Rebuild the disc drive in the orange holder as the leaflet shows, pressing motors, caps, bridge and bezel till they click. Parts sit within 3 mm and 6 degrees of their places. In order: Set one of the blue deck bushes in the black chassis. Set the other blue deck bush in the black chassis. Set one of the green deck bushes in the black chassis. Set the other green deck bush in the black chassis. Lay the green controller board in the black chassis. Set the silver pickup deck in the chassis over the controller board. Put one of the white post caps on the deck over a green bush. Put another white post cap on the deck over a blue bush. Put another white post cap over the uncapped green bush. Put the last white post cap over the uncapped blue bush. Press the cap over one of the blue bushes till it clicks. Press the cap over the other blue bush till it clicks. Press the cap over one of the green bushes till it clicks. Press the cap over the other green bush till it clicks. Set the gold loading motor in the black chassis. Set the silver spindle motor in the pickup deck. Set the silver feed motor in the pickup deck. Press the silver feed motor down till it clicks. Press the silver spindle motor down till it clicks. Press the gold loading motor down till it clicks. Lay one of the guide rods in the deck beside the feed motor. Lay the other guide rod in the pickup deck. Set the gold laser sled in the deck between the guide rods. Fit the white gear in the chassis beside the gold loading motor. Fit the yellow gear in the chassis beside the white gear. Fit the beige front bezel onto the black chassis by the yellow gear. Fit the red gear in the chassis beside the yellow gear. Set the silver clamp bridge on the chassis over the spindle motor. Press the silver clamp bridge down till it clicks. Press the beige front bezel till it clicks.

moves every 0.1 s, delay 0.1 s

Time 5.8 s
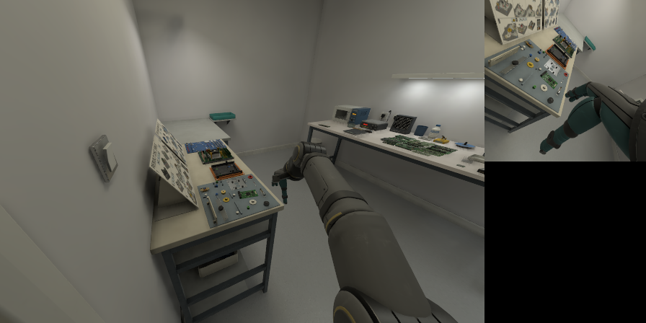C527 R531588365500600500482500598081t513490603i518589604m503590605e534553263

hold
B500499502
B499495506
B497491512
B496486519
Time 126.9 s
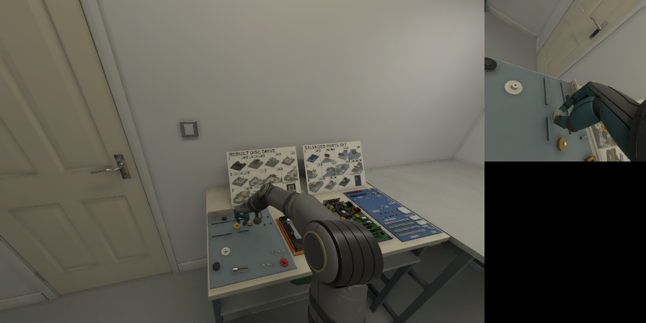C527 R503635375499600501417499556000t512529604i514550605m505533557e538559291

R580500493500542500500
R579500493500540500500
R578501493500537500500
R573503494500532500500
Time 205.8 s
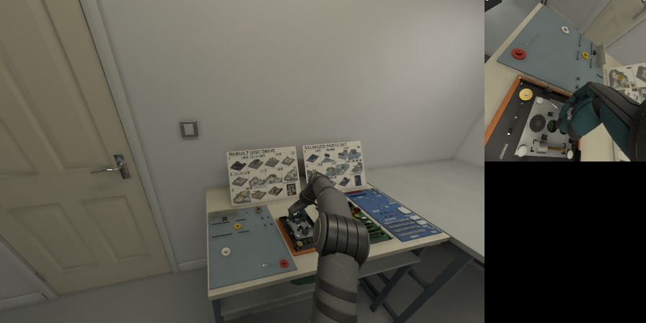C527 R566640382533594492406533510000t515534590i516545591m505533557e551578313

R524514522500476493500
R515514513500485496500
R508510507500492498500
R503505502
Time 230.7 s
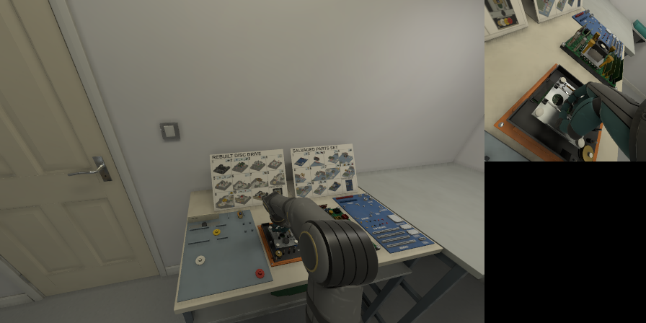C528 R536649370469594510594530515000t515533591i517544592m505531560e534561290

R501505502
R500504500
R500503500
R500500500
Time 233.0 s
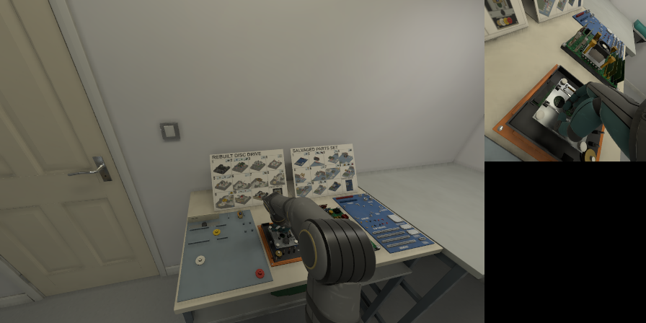C528 R537649370469594510594530515002t515529591i515550592m505536562e534561290

R506483498
R505477498
R503470499
R501469500
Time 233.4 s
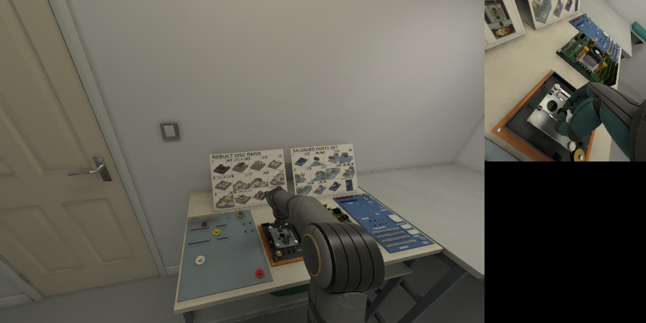C528 R538640370469594510594530515002t515529591i515550592m505536562e534559286

R500474501
R500484500
hold
R501498500
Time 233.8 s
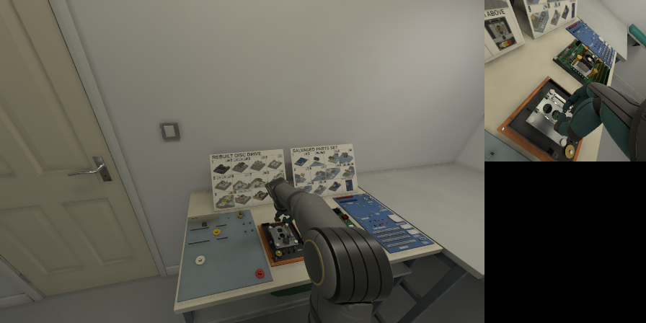C528 R538633370469594510594530515002t515529591i515550592m505536562e534558284

hold
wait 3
B501499500
B504491500
B509479500
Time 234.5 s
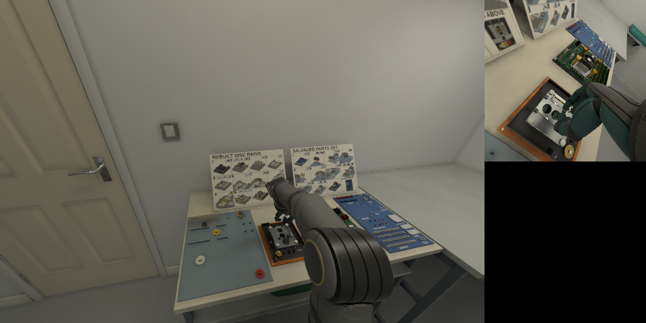C528 R538633370469595510594530515002t515529591i515550592m505536562e534558284

B512473500
B510478500
B504490500
hold
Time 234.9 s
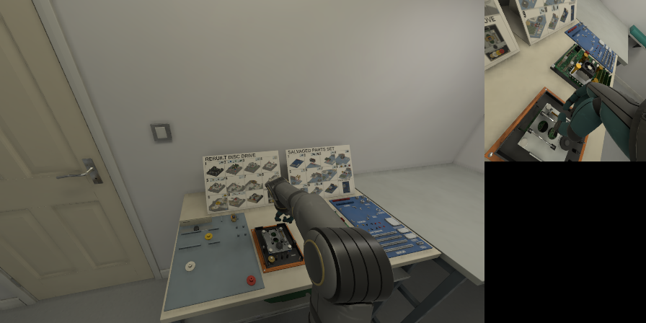C527 R541633372469594510594530514002t515529591i515550592m505536562e536557286

hold
hold
hold
Ri500500501
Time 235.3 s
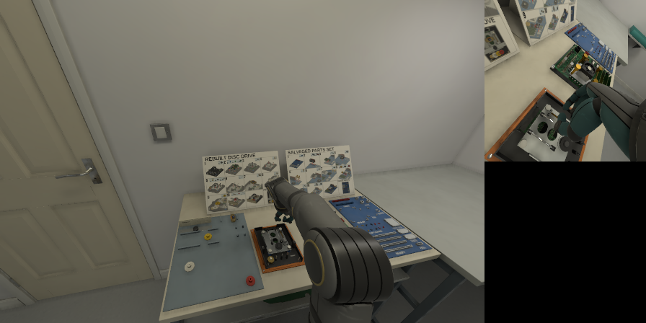C527 R541629373469594510594530514002t515529591i515550592m505536562e537554287

Rt500496505i499506507
Rt500484512i498519513
Rt500472513i498531511
Rt500467508i499528505
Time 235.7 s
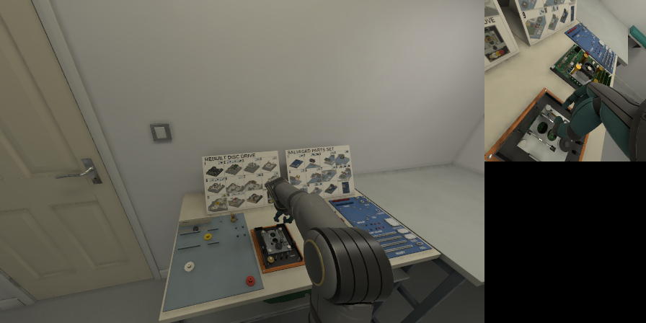C527 R541629373469594510594530514026t515514602i513569605m505537562e537554287

Rt498476501i500520499
Rt498487498
hold
hold
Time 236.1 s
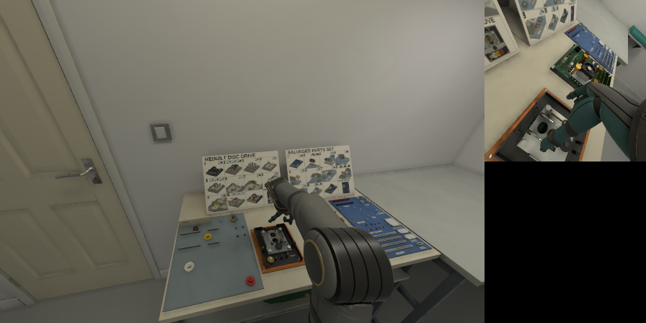C527 R541629373469594510594530514059t513491604i513588604m505537562e537554287

R493497504500496499500t500506501i500496501
R484494509500491498500t500512501i500490501
R471494516499482496500t500514501i500488501
R461495521499473495500t500502500i500498500
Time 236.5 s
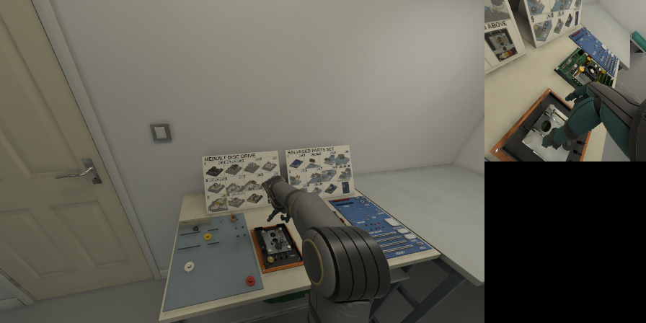C527 R536627376470595507593527524044t513501605i513578606m505537562e536555289

R452498525500463493500t500506500i500495500m500500499
R449499527501457491500t500503500i500497500m500500501
R449499527503453490500i500498500m500500501
R450499526504452491500t500499500i500502500
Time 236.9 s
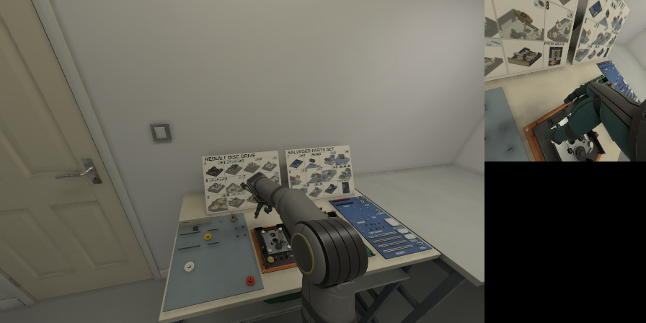C527 R518627385481598494571518568038t513505605i513575606m505536563e534557295

R451500525505452492500t500504500i500498500m500500499
R450503524506453493500t500500499i500500499m500500499
R453511523507455494500t500500499i500498500
R458521521508459496500t500503500i500498500
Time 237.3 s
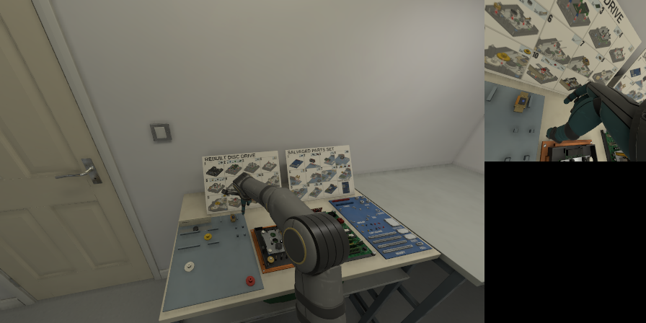C527 R500628393496600493521507597037t513506604i513575605m505537562e532561301

R470528515507468497500t500499500i500499500m500500501
R482529509505477499500e506512516
R492522504503486500500t500498500
R498514502502493500500
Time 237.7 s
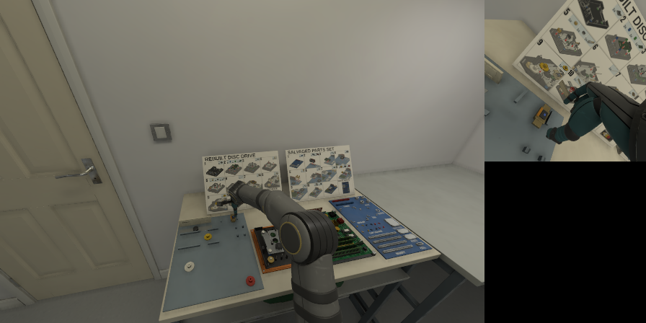C527 R492638398500600499488501599037t513506604i513573606m505537563e534565307

R499506501
hold
hold
hold
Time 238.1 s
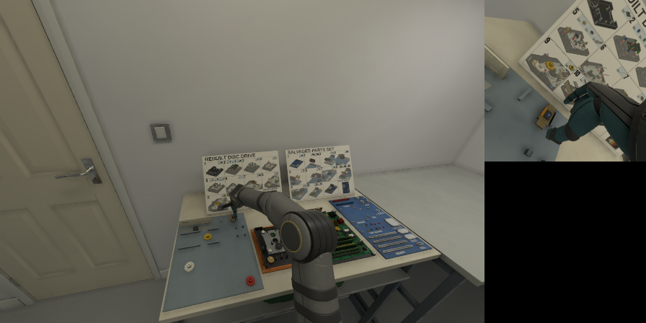C527 R492640398500600500486500599037t513505604i513573605m505537563e534566308

hold
hold
R501500500
hold
hold
R501499500
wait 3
R498507500499499500500
R495515500
R494520501500499500500
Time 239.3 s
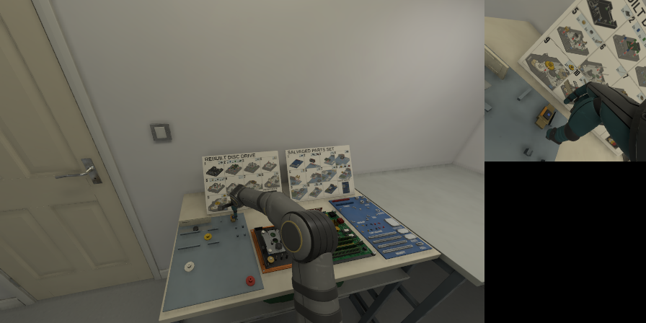C527 R492640398500600500485500599037t513505604i513573605m505537563e534566308

R495518501500499500500
R498514500
R499510500
hold
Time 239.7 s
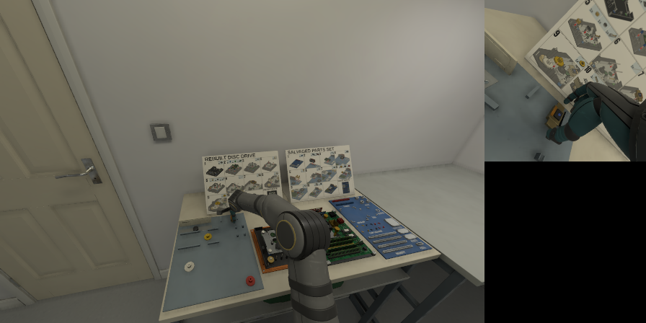C527 R490647398500600500484500599037t513505604i513573605m505537563e532568310

hold
hold
Rt500503500i500498500
Rt500506500i500496500
Ri500496500
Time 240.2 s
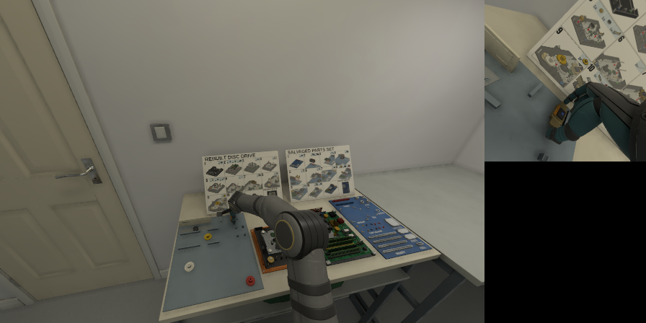C527 R490648398500600500484500599034t513508604i513572605m505537563e531569311

Rt500505500i500496500
Rt500504500i500495500
Rt500500501i500499500
Rt500505500i500495500m500500499
Rt501511499i501490499m500500497
Rt501514498i501487498
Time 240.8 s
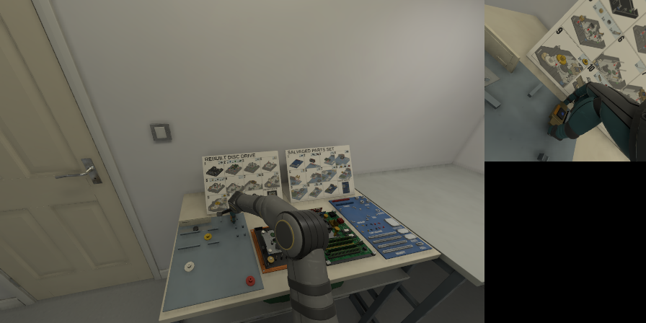C527 R490648398500600500484500599029t513511605i513568606m505537562e531568311

Rm500500497
Rt501515498i501485498m500500497
hold
Rm500500497
hold
Ri501486498m499497499
Rm499497499
